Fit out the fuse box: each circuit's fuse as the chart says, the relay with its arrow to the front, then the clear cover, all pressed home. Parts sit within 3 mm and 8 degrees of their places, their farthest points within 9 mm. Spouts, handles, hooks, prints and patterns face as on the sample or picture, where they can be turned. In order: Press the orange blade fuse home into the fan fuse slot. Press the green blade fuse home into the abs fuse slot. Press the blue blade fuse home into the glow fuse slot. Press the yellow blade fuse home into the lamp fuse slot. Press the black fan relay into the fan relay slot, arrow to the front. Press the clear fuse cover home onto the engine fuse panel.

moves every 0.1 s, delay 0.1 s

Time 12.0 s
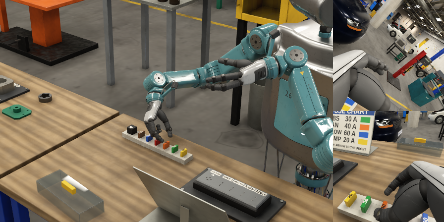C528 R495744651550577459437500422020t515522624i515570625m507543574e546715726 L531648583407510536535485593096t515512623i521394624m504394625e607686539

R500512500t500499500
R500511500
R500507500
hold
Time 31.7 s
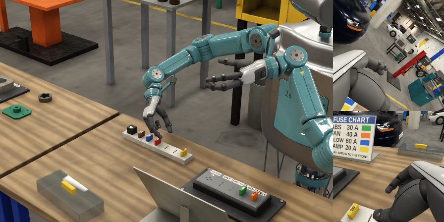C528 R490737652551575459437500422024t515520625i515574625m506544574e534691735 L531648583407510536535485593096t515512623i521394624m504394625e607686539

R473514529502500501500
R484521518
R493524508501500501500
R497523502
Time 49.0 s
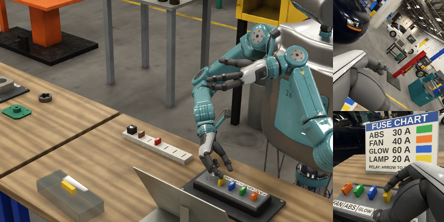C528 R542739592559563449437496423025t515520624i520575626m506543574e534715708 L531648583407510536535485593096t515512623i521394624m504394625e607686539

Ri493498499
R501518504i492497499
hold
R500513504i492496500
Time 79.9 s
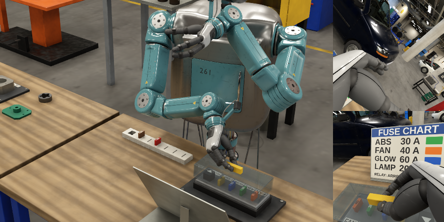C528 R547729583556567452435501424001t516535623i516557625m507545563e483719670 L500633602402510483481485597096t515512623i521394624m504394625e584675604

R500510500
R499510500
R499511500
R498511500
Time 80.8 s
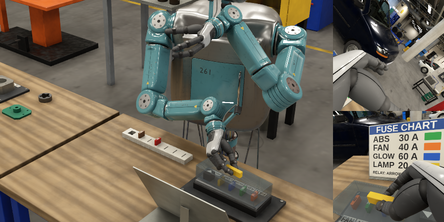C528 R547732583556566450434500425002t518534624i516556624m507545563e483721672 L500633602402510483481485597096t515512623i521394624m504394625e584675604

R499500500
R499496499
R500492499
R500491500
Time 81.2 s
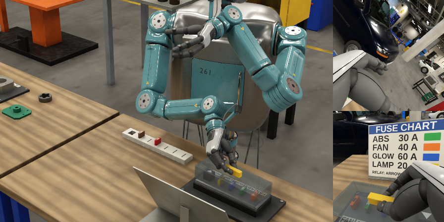C528 R547730583556568452434501425001t515535623i516557625m507545563e483719670 L500633602402510483481485597096t515512623i521394624m504394625e584675604

R500492500t505532485i507469483
R500495500
hold
hold
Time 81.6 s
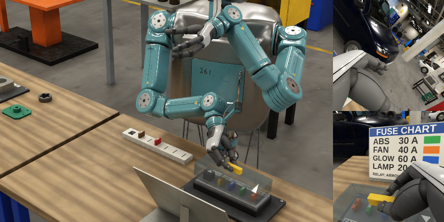C528 R547728583556568452434501425001t515535623i516557625m507545563e483719670 L500633602402510483481485597096t515512623i521394624m504394625e584675604

hold
R500501500499499499500
R501504499498499498500
R500507500t506532485
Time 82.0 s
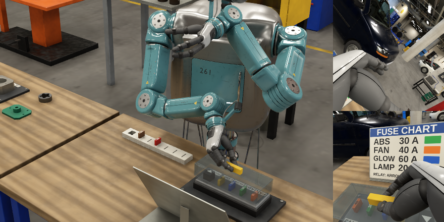C528 R547729583557566451434501424001t515535623i516557625m507545563e482719670 L500633602402510483481485597096t515512623i521394624m504394625e584675604

R500509500
R500510500
R500510500
R499508500
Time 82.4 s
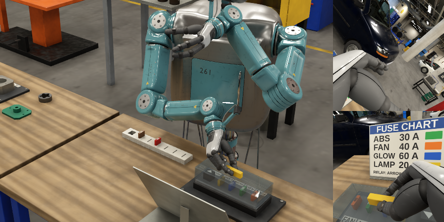C528 R547732583557566451434501424001t516535623i516557625m507545563e483720672 L500633602402510483481485597096t515512623i521394624m504394625e584675604

R499507500
hold
hold
Rt507532485
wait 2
R499506500e497499499
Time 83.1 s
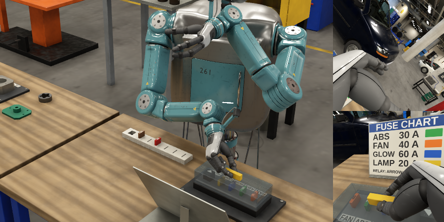C528 R547734583557565451435501424001t516534624i516557625m507545563e482721673 L500633602402510483481485597096t515512623i521394624m504394625e584675604

R498510500
R498513500
R498516500
R497518500
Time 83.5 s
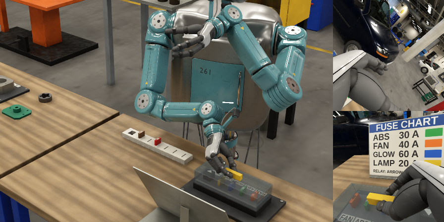C528 R547734583558564450435500424002t518534624i516556625m507545563e481721673 L500633602402510483481485597096t515512623i521394624m504394625e584675604

R497520500t501533485
R497521500
R497521500
hold
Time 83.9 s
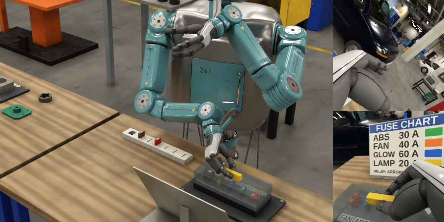C528 R546735583559563449435499424002t518534624i516556624m507545563e481722674 L500633602402510483481485597096t515512623i521394624m504394625e584675604

R497521500504501502500
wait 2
R499514500
R500507499
R501503499
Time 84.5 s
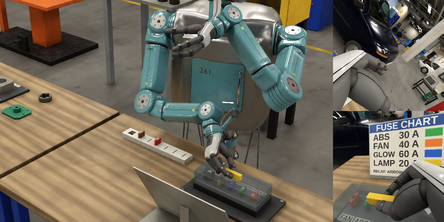C528 R546735583558564450435500424002t517534624i516556624m507545563e481722673 L500633602402510483481485597096t515512623i521394624m504394625e584675604

R501500500
R501498500
R501496500
R501496500
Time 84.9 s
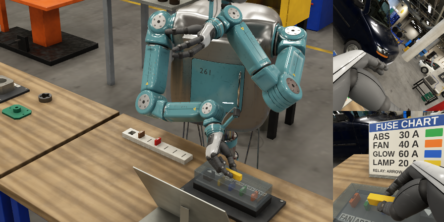C528 R547734583557566451435501424001t515535624i516557625m507545563e482721672 L500633602402510483481485597096t515512623i521394624m504394625e584675604

Rt505532484
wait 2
R500499500t503517494i503483493
R500501500t500499500i500499500
Ri500501500
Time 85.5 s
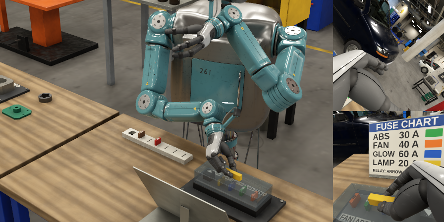C528 R547734583557566451435501424002t515534624i516557625m507545563e483721672 L500633602402510483481485597096t515512623i521394624m504394625e584675604

Rt500499500i500501500
Rt500499500i500502500
R500500500t501498500
R500491500t501492500i500509500m500499504e497496495
R499480501t501487500i500514500e497493492
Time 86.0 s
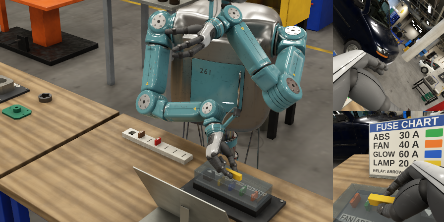C528 R547734583557566451435501424006t514532624i516560625m507545563e483721672 L500633602402510483481485597096t515512623i521394624m504394625e584675604

R494474504t500483500i499518500m500499508e494494494
R489473510t500486500i499515500e489496498
R478476519m499500506e480499505
R470478526m499500504e472502511
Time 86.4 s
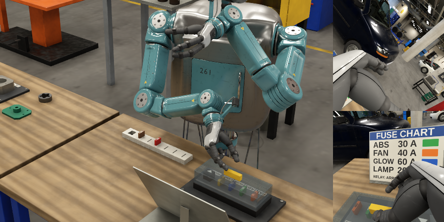C528 R544722586557566451435501424032t515514624i515579626m507544571e477719671 L500633602402510483481485597096t515512623i521394624m504394625e584675604

R466480529e469502515
R468481528m500500502e471500515
R474484523e477499512
R481489517e483499509
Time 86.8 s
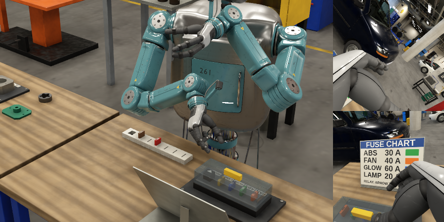C528 R531715596557566451435500424036t515512624i515581625m506544574e468719676 L500633602402510483481485597096t515512623i521394624m504394625e584675604

R490495509
hold
R500500500
hold
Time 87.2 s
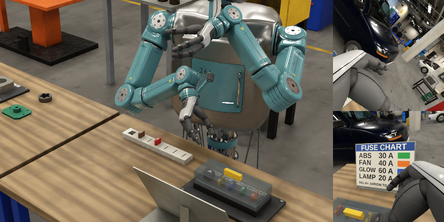C528 R526712601557566451435501424036t515512624i515581625m506544574e463719678 L500633602402510483481485597096t515512623i521394624m504394625e584675604

hold
hold
hold
hold
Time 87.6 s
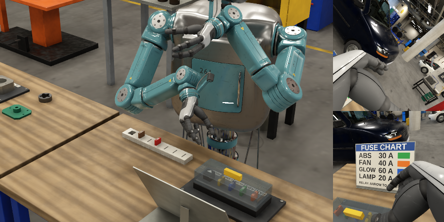C528 R526712601557566451435501424036t515512624i515581625m506544574e463719678 L500633602402510483481485597096t515512623i521394624m504394625e584675604

hold
hold
hold
hold
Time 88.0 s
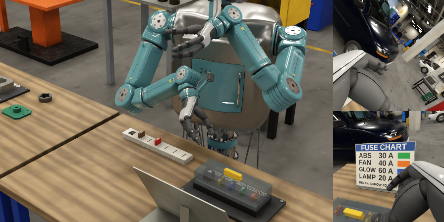C528 R526712601557566451435501424036t515512624i515581625m506544574e463719678 L500633602402510483481485597096t515512623i521394624m504394625e584675604

done
